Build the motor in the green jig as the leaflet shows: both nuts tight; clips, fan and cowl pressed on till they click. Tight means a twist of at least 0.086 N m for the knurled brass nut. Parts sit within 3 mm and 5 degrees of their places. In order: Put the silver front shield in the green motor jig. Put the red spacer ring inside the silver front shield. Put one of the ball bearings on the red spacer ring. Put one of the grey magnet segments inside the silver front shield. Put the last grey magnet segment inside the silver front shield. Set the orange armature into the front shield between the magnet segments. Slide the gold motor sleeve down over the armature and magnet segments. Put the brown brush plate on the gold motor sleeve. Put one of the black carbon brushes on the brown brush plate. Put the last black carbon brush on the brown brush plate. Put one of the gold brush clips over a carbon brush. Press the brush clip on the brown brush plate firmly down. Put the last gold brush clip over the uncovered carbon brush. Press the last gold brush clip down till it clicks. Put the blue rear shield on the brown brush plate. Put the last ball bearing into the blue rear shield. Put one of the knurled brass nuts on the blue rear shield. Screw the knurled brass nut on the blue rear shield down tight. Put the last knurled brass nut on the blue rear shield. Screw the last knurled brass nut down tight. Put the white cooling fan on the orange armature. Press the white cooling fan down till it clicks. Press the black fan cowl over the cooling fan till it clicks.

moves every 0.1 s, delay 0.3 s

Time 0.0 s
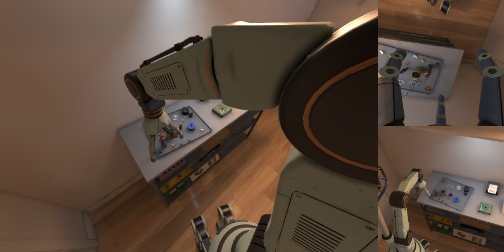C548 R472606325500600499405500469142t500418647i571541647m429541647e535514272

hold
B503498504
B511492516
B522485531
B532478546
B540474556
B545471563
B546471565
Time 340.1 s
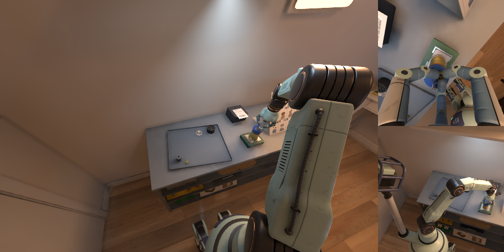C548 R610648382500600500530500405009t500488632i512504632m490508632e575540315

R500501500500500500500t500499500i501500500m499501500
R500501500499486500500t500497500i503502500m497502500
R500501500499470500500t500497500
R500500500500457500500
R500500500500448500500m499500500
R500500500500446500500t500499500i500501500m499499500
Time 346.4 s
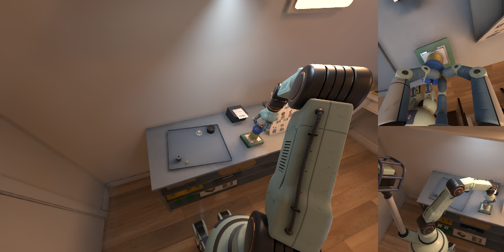C548 R610648382500600500580500441009t500488632i513504632m491509632e575540315

R500501499500525501500t500513490i476497483m514483483
R501501499500512500500i475498483m514481483
Ri475499483m513480483
hold
R500501499i475501483m512479483
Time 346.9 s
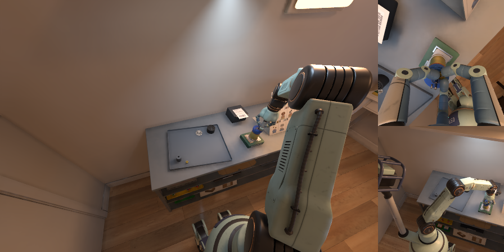C548 R610648382500600500533500406010t500489632i514501632m493512632e575541315

R500501499500501500500t500507496i486499492m509490492
Rt500501500i500499500m501500500
R500501499500493500500t500498500i502501500m499501500
R500501499500478500500t500496500i504502500m497502500
R500501500500462500500i503502500
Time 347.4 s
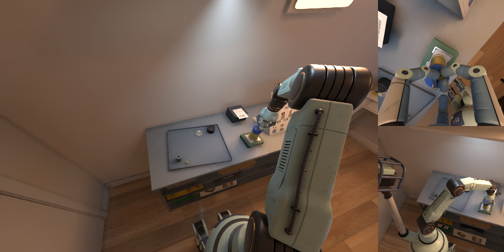C548 R610647382500600500530500405010t500488632i514501632m493512632e575541315

R501500500500451500500
R500500500500446500500i500501500m498500500
R500500500500447500500t500499500i498503500m497498500
R500500500500458500500i498505500m497496500
R500500500500479500500i498504500m497497500
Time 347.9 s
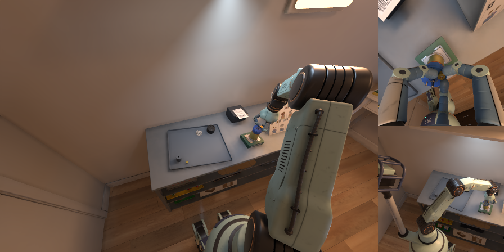C548 R610648382500600500572500431017t500485632i518502632m490513632e575541315

R500500500m498498500
Rt500500501
hold
Rt500505500i495499500m504496500
Rt500505500
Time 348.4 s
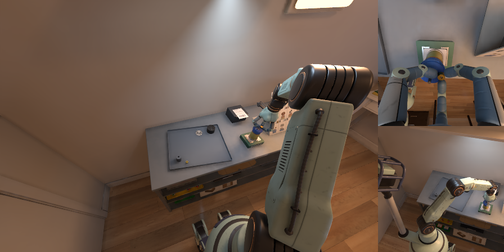C548 R610648382500600500598500482017t500483632i515507632m486510632e575540315

Rt500505500i495499500
Rt500500499i499500500m501499500
Rt500505496i492496494m508495494
Rt500511492i485492488m515491487
Rt500515489i481489483m520488482
Rm519489483
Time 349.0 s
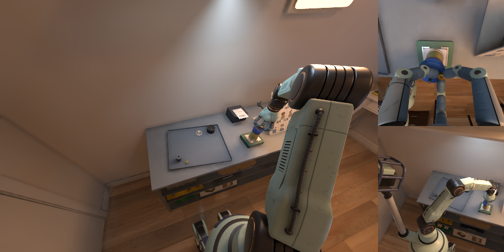C548 R610648382500600500598500482012t500486633i512507633m488507634e575540315

hold
R500500500500501500500
R500500500500510500500
R500499499500524500500
R500500500500533500500t500510493i485492489m514491488
R500500500500537500500t500509494i485494490m512491490
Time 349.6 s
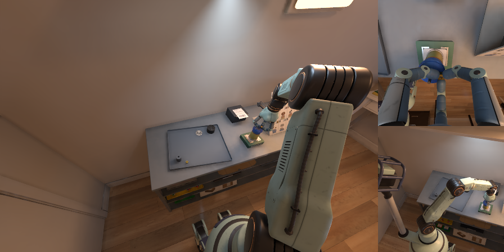C548 R610648382500600500598500479009t500488632i511506632m489507632e575541315

R500500500500537500500m511490490
R500500500500535500500i484496489
R500500500500534500500i483498489m510487489
R500500500500534500500t500511492i481498487m511485487
R500500499500526500500t500512491i479498485m512483485
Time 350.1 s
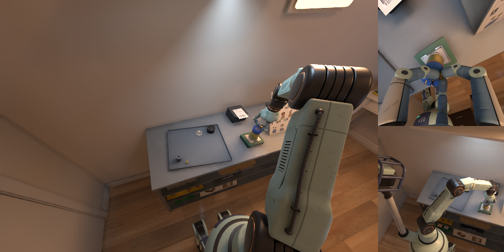C548 R610648382500600500567500426010t500488632i513502632m492510632e575541315

R500500499500513500500t500513490i477498483m514481483
Ri477499483m513480483
Ri476500483
Rm513479483
hold
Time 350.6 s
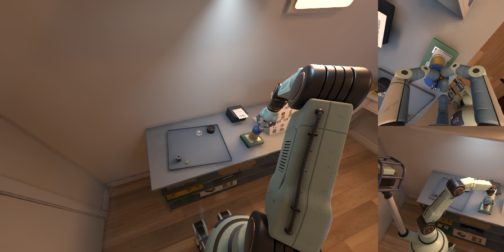C548 R610648382500600500530500405010t500488632i514500632m492512632e575541315

Ri476501483m512478483
hold
Ri475502483m512477482
hold
hold
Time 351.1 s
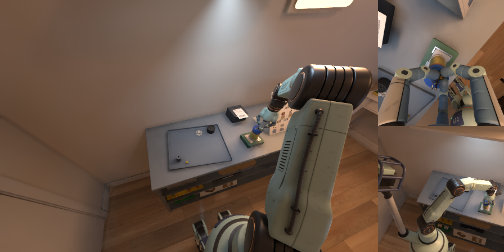C548 R610648382500600500530500405010t500488632i513500632m492511632e575541315

Rt501513491i475503483m511476482
hold
Rt501513491i475504483m511475482
hold
Rt501514489i479499485m514477480
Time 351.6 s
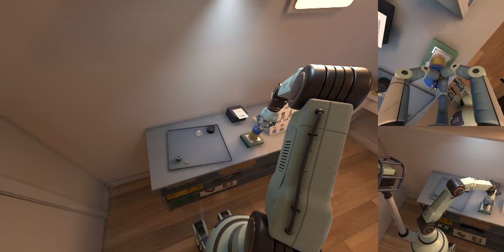C548 R610648382500600500530500405010t500488632i513501632m491511632e575541315

Ri482496487m514478481
R498501500
Ri483495487
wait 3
Ri484494488m514479480
hold
hold
R498502500500499500500t500509494i490496494m512488489
R498502500500497500500t500502499i498499499m502497499
R498501500500490500500t500498500i501501500m499501500
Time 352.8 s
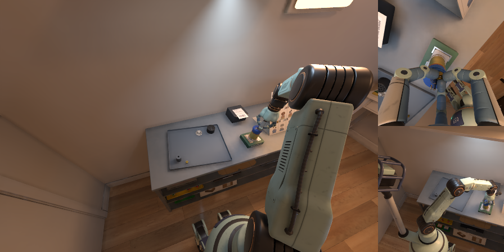C548 R610647382500600500530500405009t500487633i507508631m489508633e575541315

R498501500500484500500t500496500i503502500m496502500
R499502500500488500500t500495500i503502500m495502500
Rt500497500
Ri502501500
hold
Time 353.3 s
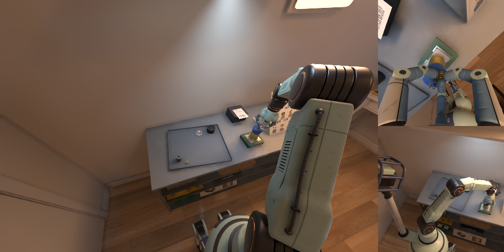C548 R610647382500600500545500411014t500484633i510510631m487509633e575540315

Rt500499500i504500501m498500500
R500499500i504500501
R500497500i504499501
R500491500
R500484500
R500481500
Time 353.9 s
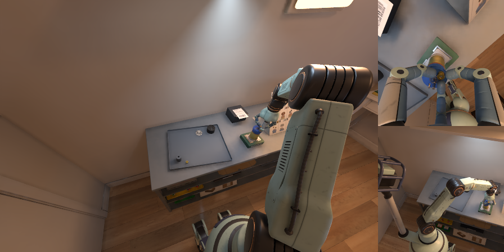C548 R610648382500600500546500411021t500481633i514511632m483510633e575540315

R500483500
R500490500
R500496500
hold
hold
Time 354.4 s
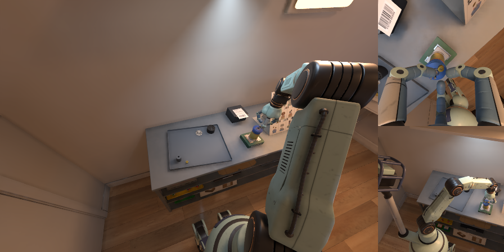C548 R610640382500600500546500411022t500481633i516510632m483510633e574538313

R492496498500496500500m500500499
R483493494500492500500
R470493489500488500500
R459497485500485500500
R453499482499482500500
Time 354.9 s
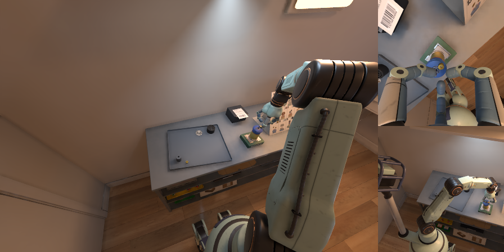C548 R609639381500600500548500412022t500481633i516510632m483510633e573536312

R452500482499481500500
R452500482500482501500
R452500482500482501500
R451500482499482501500
R452500483499482501500
